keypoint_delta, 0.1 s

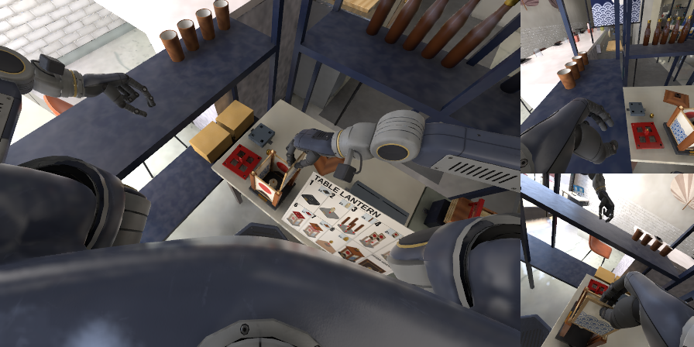R 98 438 215, -19 98 -10, -74 -8 66, 0, tips 14 40 124, 23 55 125, 6 55 125, -10 42 57, -22 41 52. L -343 403 384, 48 87 -15, -31 0 -95, 24, tips 15 -27 125, 24 -66 125, 6 -67 125, -10 -40 66, -22 -40 59. Base. Head 8 67. Camera 806, 0 92 39, 100 0 0

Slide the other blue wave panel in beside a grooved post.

R500502500496501504503501498t501508497i499496498m500497499r500500500l501500501 L500500500502500504499500496t500500500i500500500m500500500r500499499l500500500 B500500500
